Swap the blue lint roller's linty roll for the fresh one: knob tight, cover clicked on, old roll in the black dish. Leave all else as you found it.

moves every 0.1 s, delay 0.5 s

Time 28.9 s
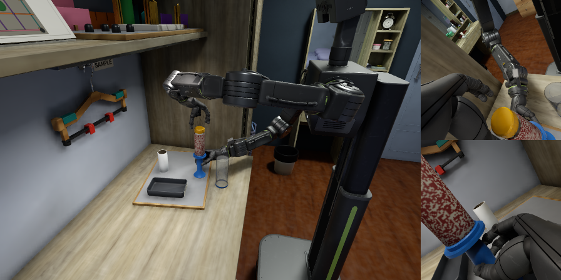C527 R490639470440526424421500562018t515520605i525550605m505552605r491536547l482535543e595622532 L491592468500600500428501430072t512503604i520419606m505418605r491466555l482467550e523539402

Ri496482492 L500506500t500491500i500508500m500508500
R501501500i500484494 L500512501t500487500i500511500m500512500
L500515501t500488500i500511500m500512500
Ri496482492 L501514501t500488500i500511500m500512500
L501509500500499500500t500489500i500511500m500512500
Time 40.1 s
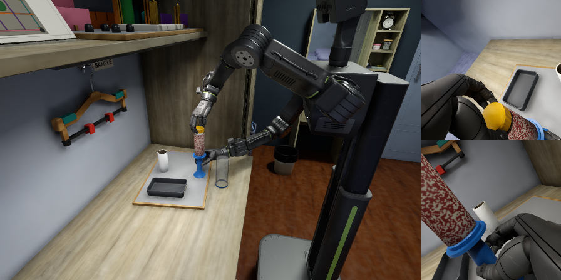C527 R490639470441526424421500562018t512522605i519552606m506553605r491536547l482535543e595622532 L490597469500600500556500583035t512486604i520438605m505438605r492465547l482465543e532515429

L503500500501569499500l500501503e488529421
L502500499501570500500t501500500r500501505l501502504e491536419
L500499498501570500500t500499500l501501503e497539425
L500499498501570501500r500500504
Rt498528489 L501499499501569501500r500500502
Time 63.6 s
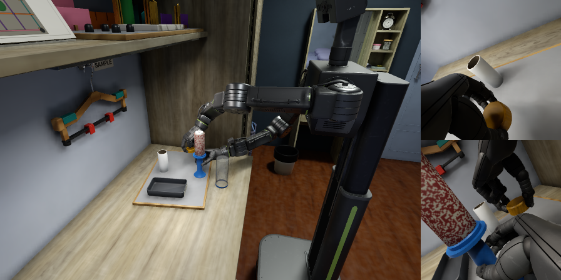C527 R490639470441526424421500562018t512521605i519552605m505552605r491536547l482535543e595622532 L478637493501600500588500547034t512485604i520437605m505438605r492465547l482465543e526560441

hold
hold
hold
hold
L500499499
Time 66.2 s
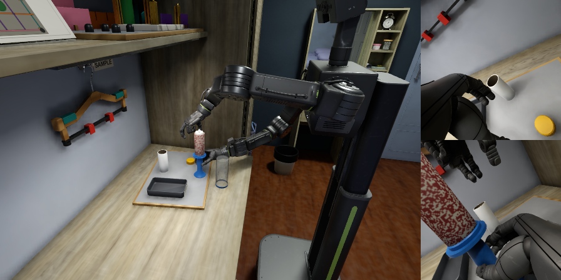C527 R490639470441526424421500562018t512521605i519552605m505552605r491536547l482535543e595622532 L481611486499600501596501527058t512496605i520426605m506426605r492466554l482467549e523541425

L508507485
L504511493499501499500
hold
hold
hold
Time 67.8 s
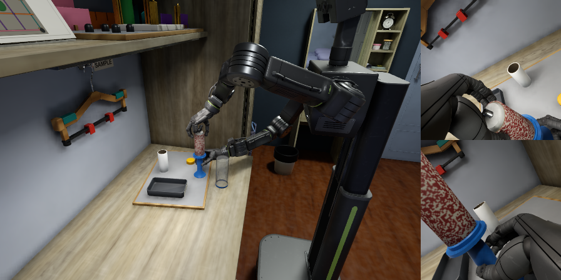C527 R490639470441526424421500562018t512521605i519552605m505552605r491536547l482535543e595622532 L490604468501600500598499519045t513490605i520433605m506432605r492466555l482467550e526525406

Lr500500498l500500498
Lt500494499i500502499m500502499
L501497500t501496499r500500498l500500498
L501491500i499503500e503493500
L501482500m500503500r500499498e505488498
L501472500t500496500e507484496
L501468500e507484495
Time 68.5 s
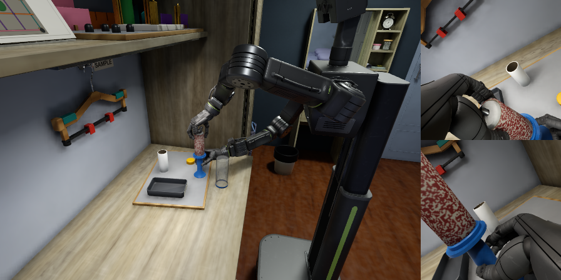C527 R490639470441526424421500562018t512521605i519552605m505552605r491536547l482535543e595622532 L490605468500600500598500519039t512488605i520436605m506436606r492466554l482467549e526526407

L500470500
L501478500
hold
hold
hold
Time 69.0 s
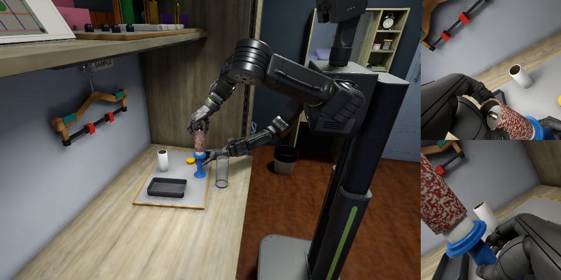C527 R490639470441526424421500562018t512521605i519552605m505552605r491536547l482535543e595622532 L490599468500600500598500519038t513488604i520437606m506437605r492465552l482467547e527523406

L500499500
hold
L500497500
L501486500
L501473500e510482499
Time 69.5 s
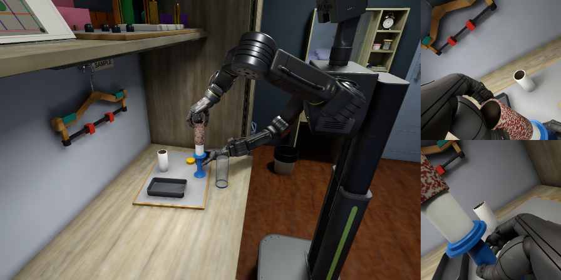C527 R490639470441526424421500562018t512521605i519552605m505552605r491536547l482535543e595622532 L490593468501600500598500519038t513488604i520437606m506437606r492465552l482467547e529519404

L501458500e516472499
L499451499e518471497
L495459495
L488474489
L478495480
L469512472
L461526466
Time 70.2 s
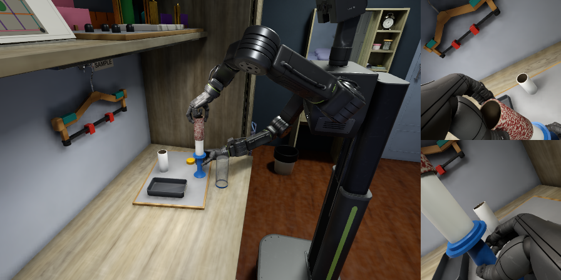C527 R490639470441526424421500562018t512521605i519552605m505552605r491536547l482535543e595622532 L490585468500600500598500519038t513488604i520437606m506437606r492465552l482467547e532514404

L458535462
L459544463500500501500e487536481
L463551466e485544482
L469558472e485549486
L474563476t499496499i501502499e486552490
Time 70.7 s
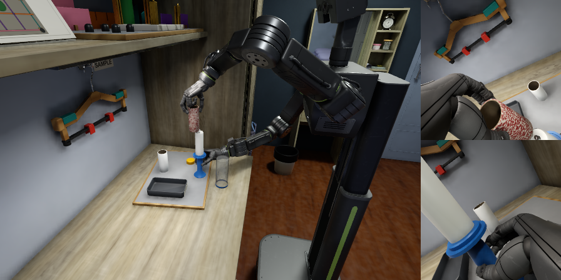C527 R490639470441526424421500562018t512521605i519552605m505552605r491536547l482535543e595622532 L483576463501600500598499519038t513488604i520437606m506437606r492465552l482467547e534511399

L479567480e488551495
L482568483
L486566487
L491561491
L496553495
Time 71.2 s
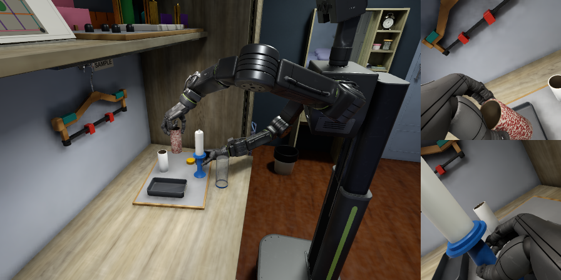C527 R490639470441526424421500562018t512521605i519552605m505552605r491536547l482535543e595622532 L467594449501600500598499519038t513488604i520437606m506437606r492465552l482467547e529526392

L499543498
L501528500
L501514501
Lt501496500i499501500m499502499
hold
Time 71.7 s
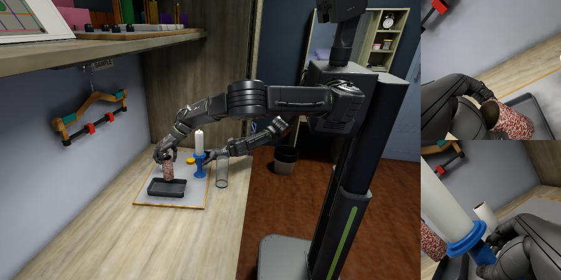C527 R490639470441526424421500562018t512521605i519552605m505552605r491536547l482535543e595622532 L459622441501600500598499519037t512488604i521438605m506437606r492465552l482467547e525545392

hold
L501500500500501500500t500498500i500501500m500501500
Rt498528490m500489496 L501500500500502500500t499500500i501500500m501500500
Lt499501500i501499500m501499500
L501498500500502500500t500502500i500498500m500498500
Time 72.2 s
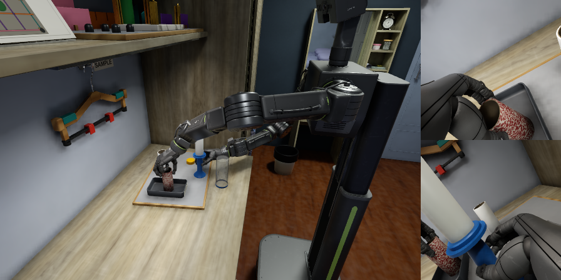C527 R490639470441526424421500562018t512521605i519552605m505552605r491536547l482535543e595622532 L459633441500600500598500519037t512488604i521438605m506437605r492465552l482467547e524552394

L501487501500503500500t500502500i500497500m500497500
L500475503500504500500t500503500i500497500m500497500
L498469509500507500500t500508500i500491500m500490500r500500501l500500501
L496470519500511500500t501506500r500501502
L492478533500516500500i499493500r500501503l501501502
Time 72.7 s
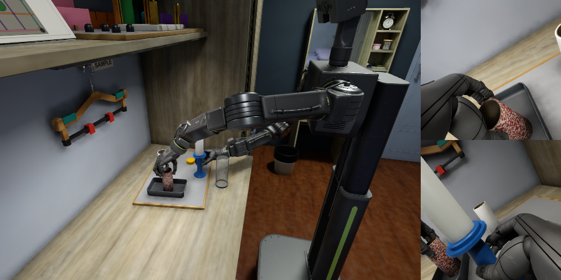C527 R490639470441526424421500562018t512521605i519552605m505553605r491536547l482535543e595622532 L459633441500600500598500518039t512488604i521437605m506437605r492465552l482467547e524552393

L488487547500520500500l500500501
L485494557500523500500r500500502l500500501e492505540
L484497561500524501500l500500501e492510546
L485499562500525501500e494514549
L486501558501524501500e496520549
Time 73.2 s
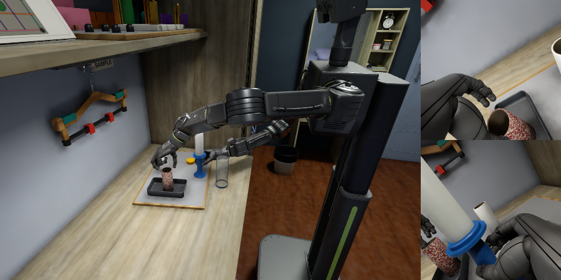C527 R490639470441526424421500562018t512522605i519552605m505553605r491536547l482535543e595622532 L458625443500600500599500510054t512495604i521428605m505428605r492466552l482467548e524548392

L489508546501521501500
L492513531501516501500
L496513516500510501500
hold
L501503502
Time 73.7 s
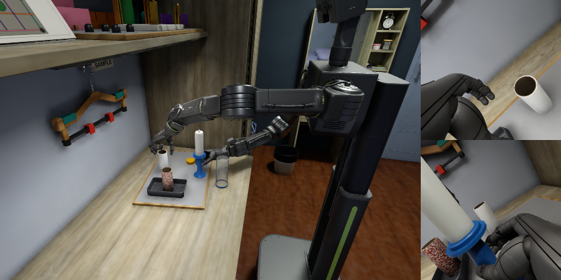C527 R490639470441526424421500562018t512521605i519552605m505553605r491536547l482535543e595622532 L452622465501600499598499479058t513496604i520425605m505426605r492466555l482467550e521550407

hold
hold
hold
hold
hold
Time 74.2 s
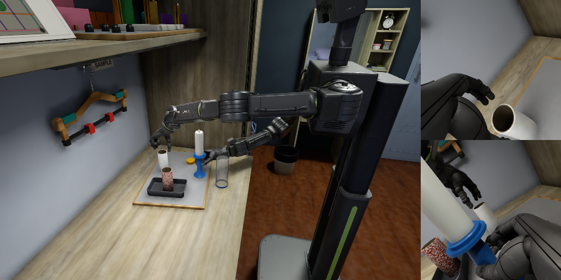C527 R490639470441526424421500562018t512521605i519552605m505553605r491536547l482535543e595622532 L448625478500600500591500458058t513496604i520425605m505425605r492466555l482467550e521558419

L502499501
hold
hold
Rm499488495
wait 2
L499509500t500493500i500506500m500505500
L498519500
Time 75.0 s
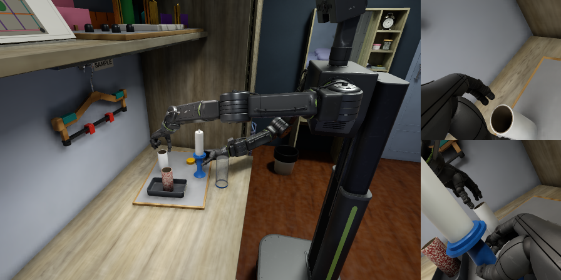C527 R490639470441526424421500562018t512521605i519552605m505553605r491536547l482535543e595622532 L448626478500600500591500458058t513496604i520425605m505425605r492466555l482467550e521558419

L498524500i500506500m500505500
L500522500t500495500i500505500m500505500
L501514500t500496500i500505500m500505500
Lt500496500i500505500m500505500
Lt500496500i500505500m500505500
Lt500501500i500499500m500505500
Lt500499500i500501500m500501500
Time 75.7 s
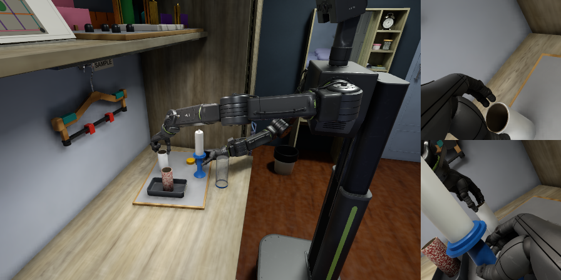C527 R490639470441526424421500562018t512521605i519552605m504553605r491536547l482535543e595622532 L447630478500600500591500458047t513490604i520431605m505430605r492466555l482467550e522561421

Lt500495500i500502500r500500499l501500499
Lt500494500r500500498l501499498
Lt500494500m500502500l501500498
L502493500500499500500i500503499m500503499r500500497l500500498
L503481499500497500500l500500498
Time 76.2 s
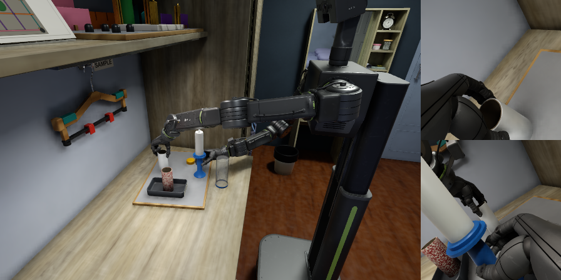C527 R490639470441526424421500562018t512521605i519552605m504553605r491536547l482535543e595622532 L447634478500600500591500458039t513488604i520436605m505436606r492466555l482467550e522564423

L508465498500493500500e496471486
L516451497500488500500e495457480
L522442494500484500500e498449477
L527438494500482500500e501448479
L529436493500481500500e504450482
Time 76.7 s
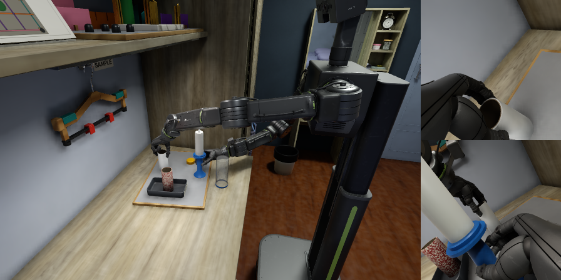C527 R490639470441526424421500562018t512521605i519552605m504553605r491536547l482535543e595622532 L447633478500600500591500458038t513487605i520436605m505436605r492466553l482467547e522564423

L530435493500480499500e507453485
L530435493500480499500e509456488
L531436493500480499500e510459492
L533438492500480499500e512460494
L537439492499479499500e516455497
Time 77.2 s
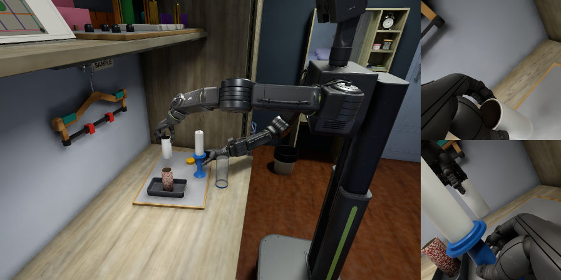C527 R490639470441526424421500562018t512521605i519552605m504553605r491536547l482535543e595622532 L454612477499600500597501476037t512487605i520437605m505437605r492466552l482467546e521547414

L541446491499479499500e521450502
L544455491499480499500e525447505
L546471491499482499500e527451507
L546486490499483499500e527456509
L539502491499486499500e522468511
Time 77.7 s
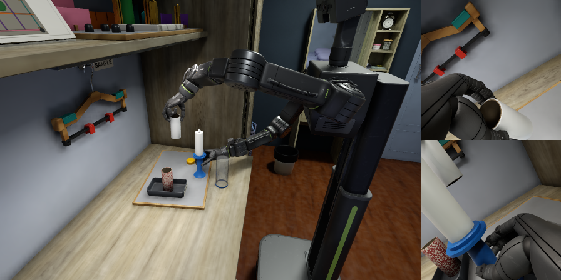C527 R490639470441526424421500562018t512521605i519552605m504553605r491536547l482535543e595622532 L467586474499600501600500505037t513487605i520437605m505437605r492466552l482467546e525528409

L529514493500489499500e512484511
L517518496500492499500
L508513498
hold
hold
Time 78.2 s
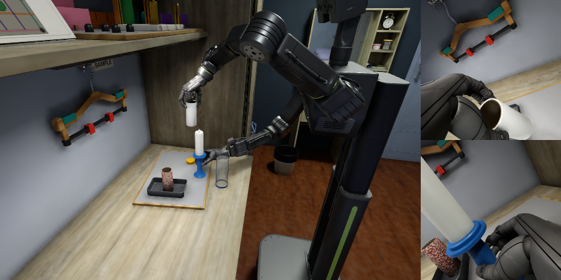C527 R490639470441526424421500562018t512521605i519552605m504553605r491536547l482535543e595622532 L484572470499600500595500531037t513487605i520437605m505437605r492466552l482467546e535508409

hold
hold
L501500499498500499500
L501501499498500498500
L501502499498500498500
